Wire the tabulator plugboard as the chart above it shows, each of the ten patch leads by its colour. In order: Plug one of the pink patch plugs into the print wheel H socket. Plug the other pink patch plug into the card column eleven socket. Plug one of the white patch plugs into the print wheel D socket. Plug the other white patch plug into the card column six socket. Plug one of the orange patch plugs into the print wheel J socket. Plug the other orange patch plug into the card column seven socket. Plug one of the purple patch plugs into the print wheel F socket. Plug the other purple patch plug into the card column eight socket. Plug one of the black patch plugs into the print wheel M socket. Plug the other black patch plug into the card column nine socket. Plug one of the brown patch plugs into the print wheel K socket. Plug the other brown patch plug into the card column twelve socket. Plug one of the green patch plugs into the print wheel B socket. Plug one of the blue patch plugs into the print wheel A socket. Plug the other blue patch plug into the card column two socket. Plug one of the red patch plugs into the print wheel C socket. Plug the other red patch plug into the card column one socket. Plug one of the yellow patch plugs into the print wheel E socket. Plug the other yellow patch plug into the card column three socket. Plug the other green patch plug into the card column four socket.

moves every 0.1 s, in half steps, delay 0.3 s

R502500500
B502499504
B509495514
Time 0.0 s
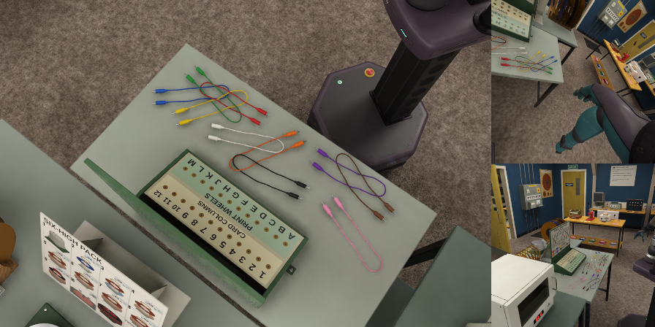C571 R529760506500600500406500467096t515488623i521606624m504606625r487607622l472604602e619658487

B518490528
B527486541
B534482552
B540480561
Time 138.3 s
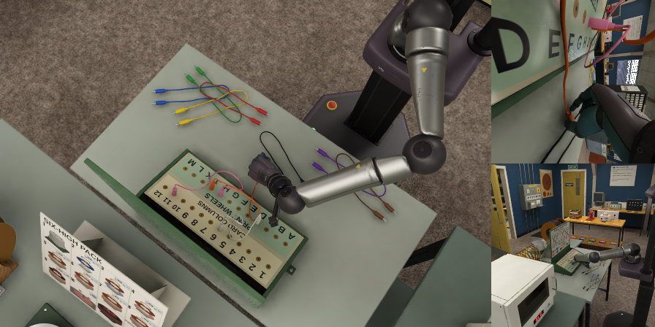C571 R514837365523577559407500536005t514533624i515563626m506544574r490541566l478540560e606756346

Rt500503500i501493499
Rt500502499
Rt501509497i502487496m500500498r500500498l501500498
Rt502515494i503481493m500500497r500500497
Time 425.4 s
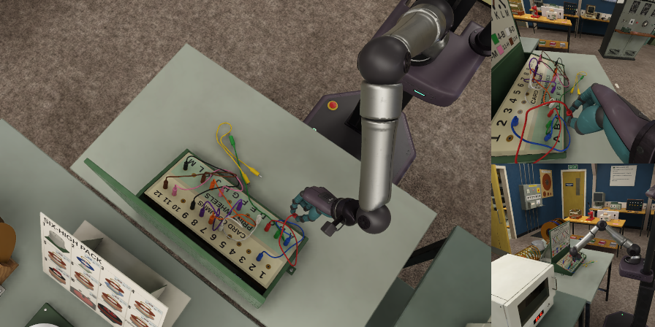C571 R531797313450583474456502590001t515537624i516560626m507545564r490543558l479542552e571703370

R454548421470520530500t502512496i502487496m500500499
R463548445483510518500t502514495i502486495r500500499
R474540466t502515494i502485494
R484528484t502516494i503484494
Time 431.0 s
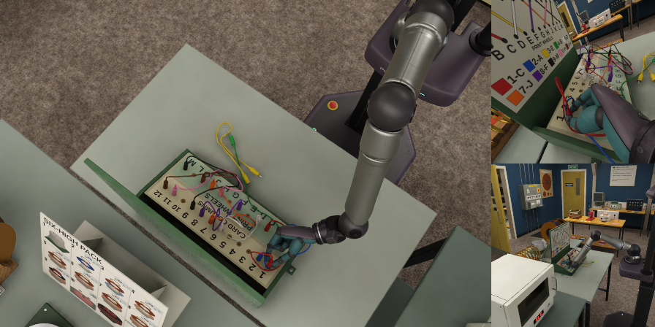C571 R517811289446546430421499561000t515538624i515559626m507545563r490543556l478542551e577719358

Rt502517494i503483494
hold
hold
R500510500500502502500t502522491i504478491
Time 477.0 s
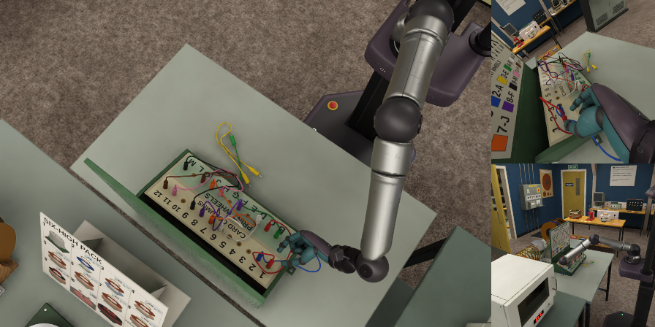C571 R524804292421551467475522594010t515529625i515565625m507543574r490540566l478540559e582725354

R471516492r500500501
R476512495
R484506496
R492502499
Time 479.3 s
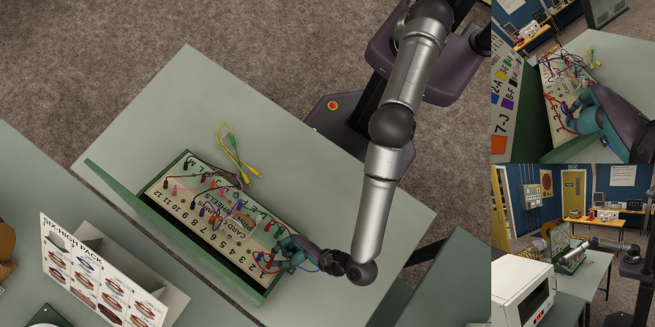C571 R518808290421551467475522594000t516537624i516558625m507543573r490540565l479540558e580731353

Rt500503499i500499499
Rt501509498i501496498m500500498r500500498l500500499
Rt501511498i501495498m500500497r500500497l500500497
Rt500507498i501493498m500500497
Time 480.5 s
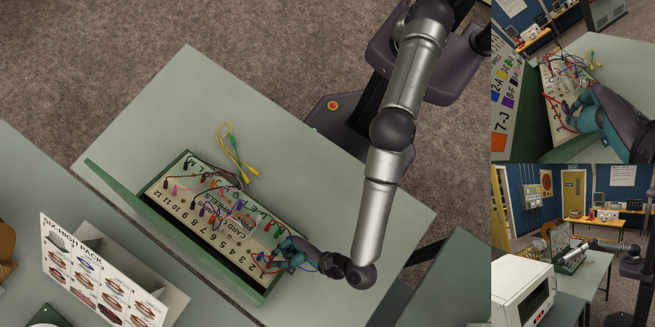C571 R518809289419551470476518595000t517539624i516556625m507544568r490540560l479541554e582738352

hold
R494524497506500499500t497505498m500501500r499502500
hold
hold
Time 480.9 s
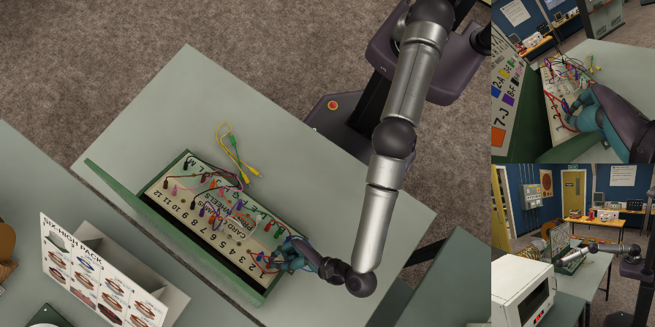C571 R518811288418551476479510597000t519541624i516558626m507544565r490541558l479541553e586748350

hold
hold
R493506505491496495500
R494494511485494494500
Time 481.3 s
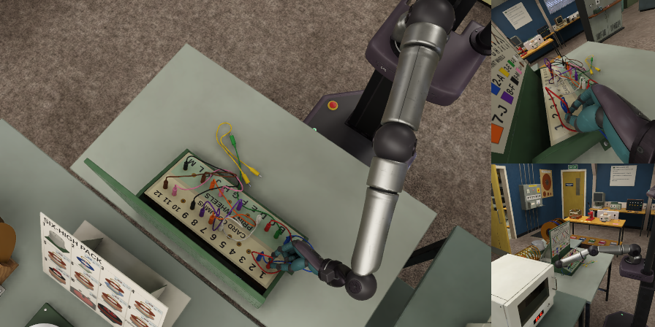C571 R518811288417551477479509597000t519541624i517558626m507544565r490542558l479541553e586750350

R494492513485494494500
R496492512t499504498i501494498
Rt501502499i501499499
Rt501500499i500502500
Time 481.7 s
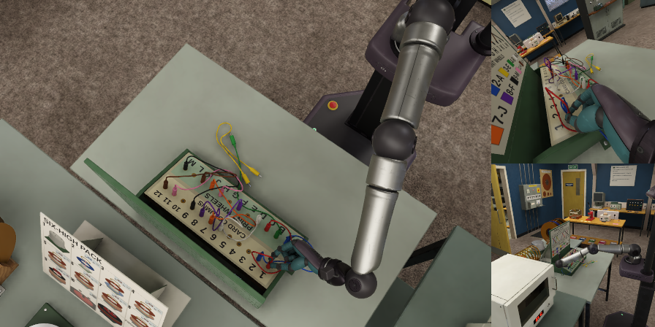C571 R518810288418551473477514596000t518540624i516557625m507544565r490543558l479541553e583741351

Rt502499500i500505501
Rt501497500i499506500
Rt499491500i499506500m500499503r500498503l500499502
Rm500499504r500498504
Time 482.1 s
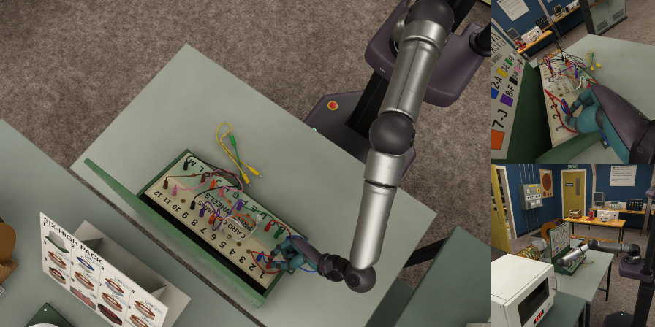C571 R518810289419552471476517596000t517538624i516558625m507545565r490543558l479541553e582737352

Rt498494500m500500503r500499502l500499505
Rm500500502r500500502
Rt499500501m500500502r500500502l501500504
hold
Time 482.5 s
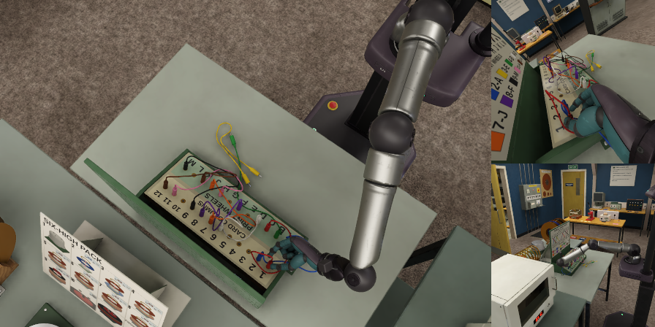C571 R518810289419552471476517596009t517530624i516564625m507544568r490541561l478540555e582737352

Rt499500500m499500502r500500502
Rm499500502r500500502
Rm500500502r500500502
Rm500500502
R503494504t500502499i500497499m500500502
R509484509t500507498i500493498m500500499r500500499l500500498
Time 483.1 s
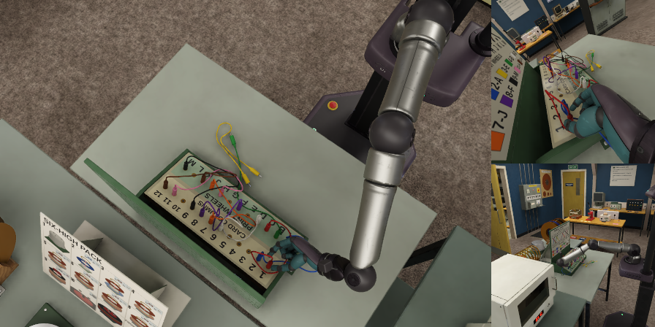C571 R518810289419552471476517596010t515529624i516565625m506543572r490541565l479539559e582737352

R520464519t500501500i500498500m500500501r500500501l500499500
R530440532t500503499i500497499m500500499r500500499l500500499
R534422549506488501500t500504499i500496499m500500497r500500497l501500497
R529414569518470502500t500499501i500501501m500500501r500500501l500500501
R519420585530452504500t500499501i500501501m500500502r500500501l500500501e502346559
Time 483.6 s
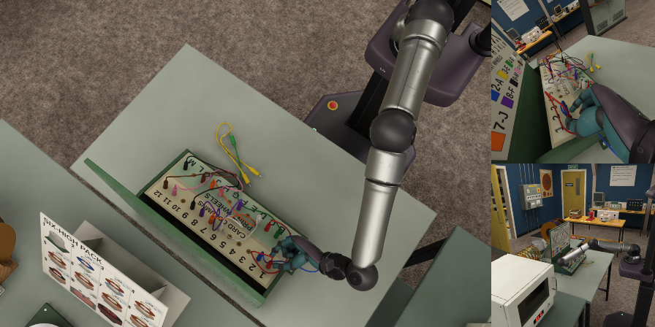C571 R520807290419552471476517596005t515532623i516561625m506543573r490541565l478539559e581730353

R506438594538438505500t500497501i500503501r500500503l500500503
R491456596544430506500t500499501r500500501
R479474594546426504500
R473488593546426500500
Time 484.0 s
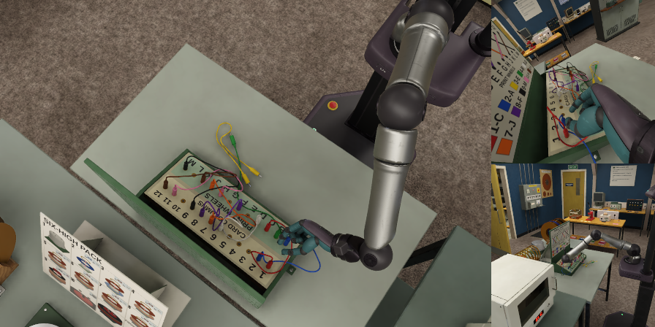C571 R524793300425554462459506591004t515533624i516561625m506543573r490540565l478539559e581705362

R467500592547424498500i499500500
R462510590547424494500
R458518589547426492500
R454526587546426488500
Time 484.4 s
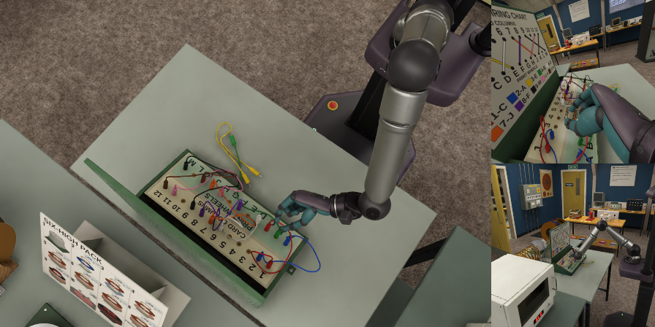C571 R522789314442563449426485565006t515532625i516562625m506543574r490540566l478539560e580689375

R452536586546426486500
R448546584547428484500
R446558584549428484500
R445570581547430484500
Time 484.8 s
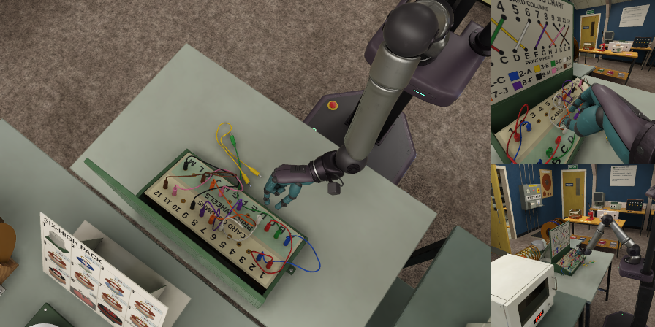C571 R515793328468579448405477523006t515532625i515562625m506543574r490540566l478539560e575681387

R443586581545434484500
R443600577540440485500
R448612568534452488500
R458616555523464493500
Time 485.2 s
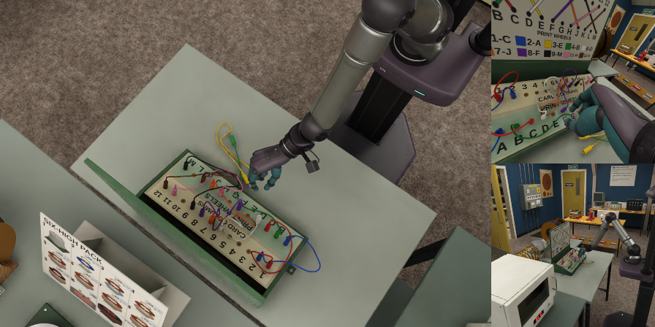C571 R508804341495593464403486479006t515532625i515562625m506543574r490540566l478539560e562683400

R471608538513480496500
R483588524
R492562513
R499540506
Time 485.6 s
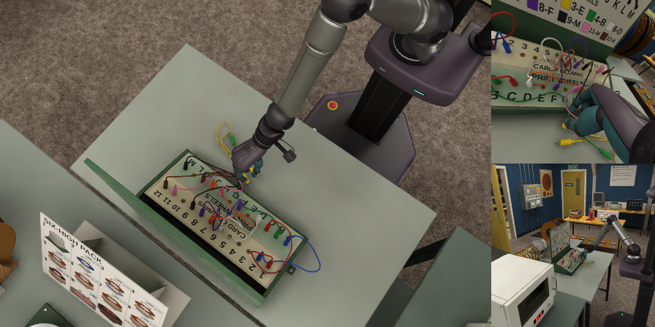C571 R500822352508598482412499452006t515532625i515562625m506543574r490540566l478539560e545697410

hold
hold
hold
hold
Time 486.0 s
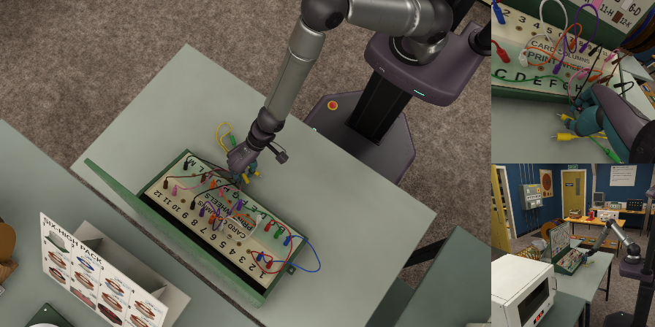C571 R498833355509598484413500450006t515532625i515562625m506543574r490540566l478539560e541704410

hold
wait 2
R502500498i500501501
hold
hold
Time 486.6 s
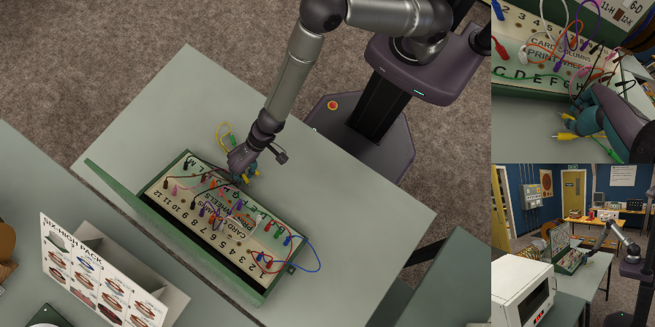C571 R498833355509598484413500451006t515532625i515562625m506543574r490540566l478539560e541704410

R502498500
hold
Ri500500499
R502500500500498500500
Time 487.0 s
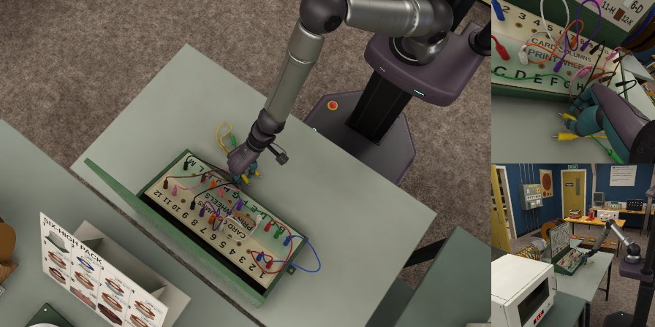C571 R498833354509598484413500451006t515532625i515562626m506543574r490540566l478539560e541704410

R502510502498492498500i500500499
R499518504494488497500
R499522506494490497500
R499518504
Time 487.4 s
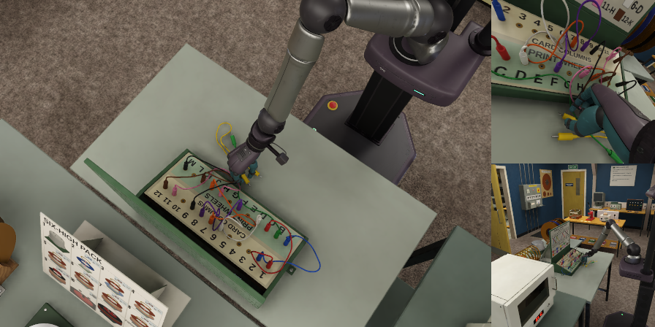C571 R499834354510598484414500449006t515532625i516562625m506543574r490540566l478539560e540705411

R502512502
R502506500
Ri499501501
Rt500506500i500498501
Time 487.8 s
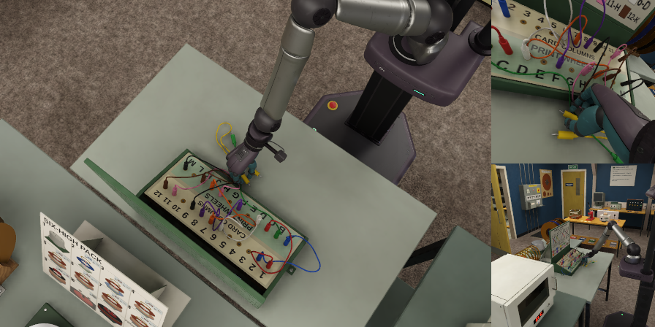C571 R498837355512598482416500446006t515532625i516561625m506543574r490540566l478539560e537709417

Ri500497501
Rt500506499i501495500
Ri500497499
Rt501510497i502491497m500500499r500500499l501500499
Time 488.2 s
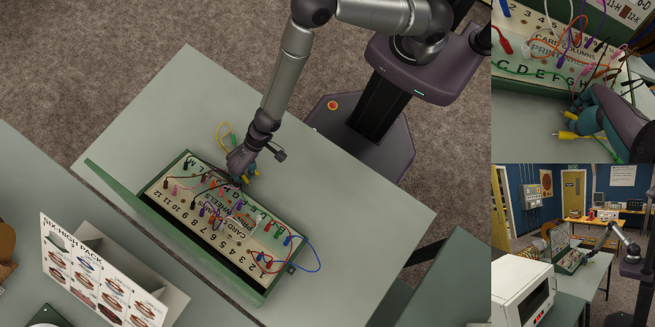C571 R498837355511598482416500446002t515535625i515560626m506543574r490540566l478539560e537710417

Rt501516495i502485495m500500497r500500497l501500497
Rt502518494i503483494
Rm500500497r500500497l501500497
Rm500500497r500500497l501500497
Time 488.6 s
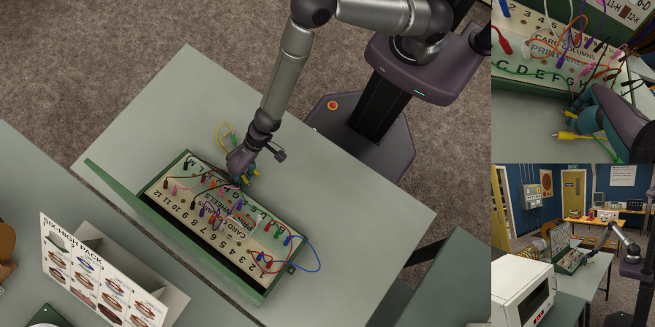C571 R498837355511598482416500446000t515536625i516559626m506543573r490540565l479539559e536710417

Rm500500497
Rm500500497r500500497l500500498
Rm500500497l500500498
Rm500500497r500501497l500500498
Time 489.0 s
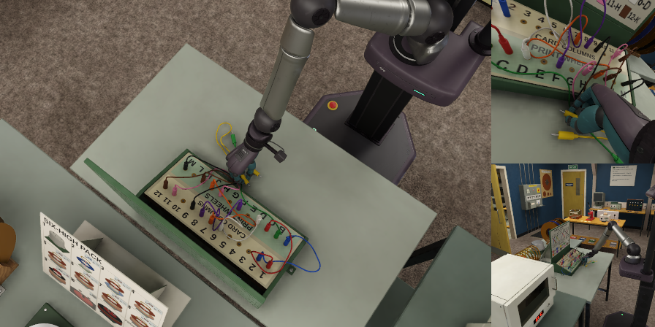C571 R498837355512598482416500446000t515537624i516558626m507544568r490540561l479539555e536710417

hold
R504502503m500500497r500501498l500501498
R505494505504504501500
R505480509506510503500
R497456524503514506500m500501499r499501499l500501499
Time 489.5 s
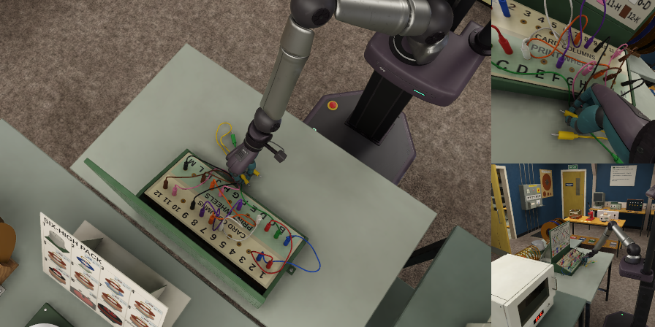C571 R498837355512598482416500446000t515537624i516558626m507544565r490541558l479539552e536710417

R486434541497516508500
R469428562485528518500
R458436575476542529500r500501499l500501500e511466538
R451450578470554540500
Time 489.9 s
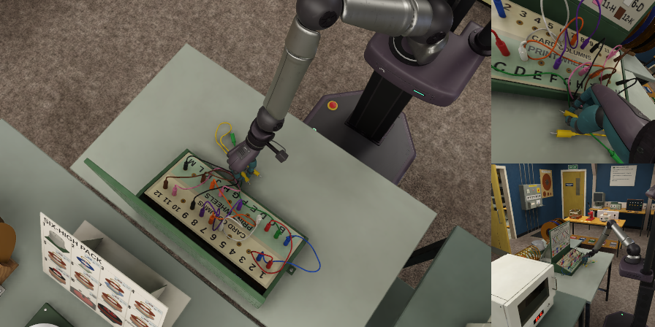C571 R498832358508598483413498451000t515537624i516558626m507545563r490542557l478541551e540703414

R447464576470562546500
R446476573474570547500
R444484571480576544500
R440488571487580537500
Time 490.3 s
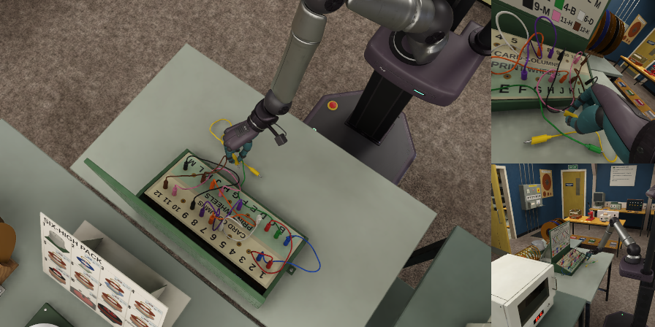C571 R489822369483594469406475478000t515537624i516558626m507545563r490543556l478542551e542699418

R434494570492584527500
R430500569496586514500e488542466
R426502567496588501500e489536478
R427506563492586487500e488528498
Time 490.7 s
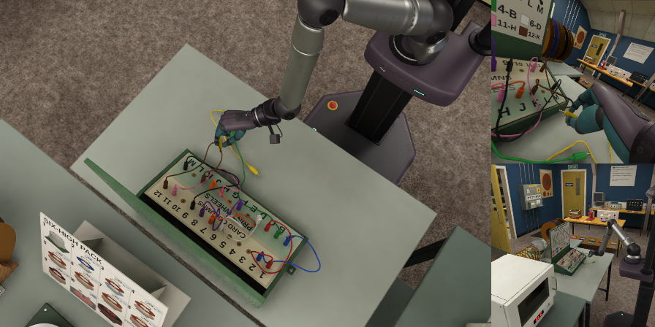C571 R477819381451584475413455521000t515537624i516558626m507545563r490543556l478542551e539706412

R427510559485582474500
R426514557477576465500
R428518555471572462500
R430524555465564461500
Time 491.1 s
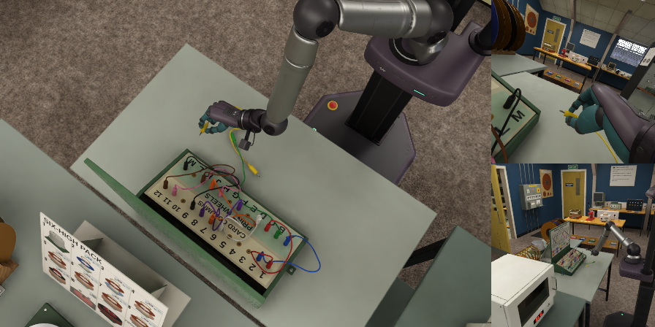C571 R465820393447585498432459561000t515537624i516558626m507545563r490543556l478542551e537711411

R434530556465558463500
R438538552468546469500
R445546549473534478500
R458550539482520487500
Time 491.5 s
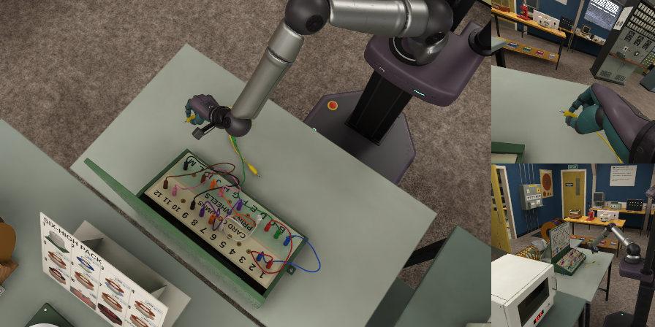C571 R453825402466594499455485588000t515537624i516558626m507545563r490543556l478542551e533718419

R470550528491510495500
R484542516
R493532507
hold
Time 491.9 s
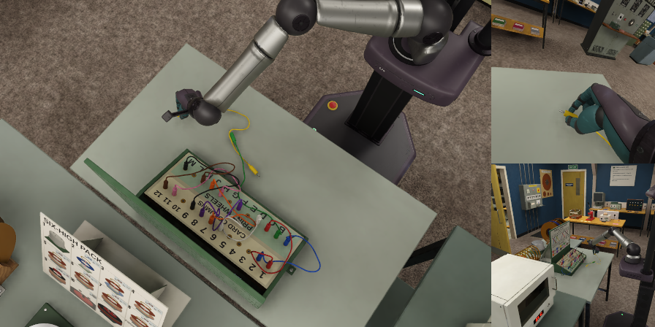C571 R446833409476597492469500595000t515537624i516558626m507545563r490543556l478542551e529730425

R502506500t501514495i502487495
Rt500505499i500495499
Rt500499500i500501500
Rt500497500i500503500
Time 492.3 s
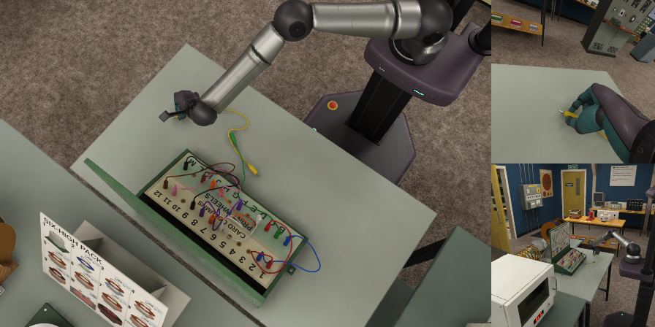C571 R444837409475597492469500595000t515537624i516558626m507545563r490543556l478542551e529734425

Rt500495500i500504500
Rt500492499i499506499m500500502r500498503l500499501
Rt500492500i499506500m500499507r500498506l501498505
Rt500493500i499506500m500499505r500498506l501499504
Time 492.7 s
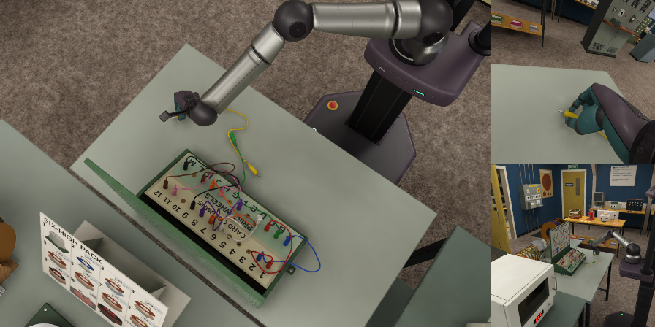C571 R445837409475597492469500595003t515535624i516561626m507545563r490543556l478542551e529734425

R502498500t499495500i499504500m500497505r500500503l501498504
R502486500m500498504r500500502l500499504
R502472502t500502500i500499500m499500505r500500504l500499504
R502470502t501508499i501493499m499502502r500500503l501500502
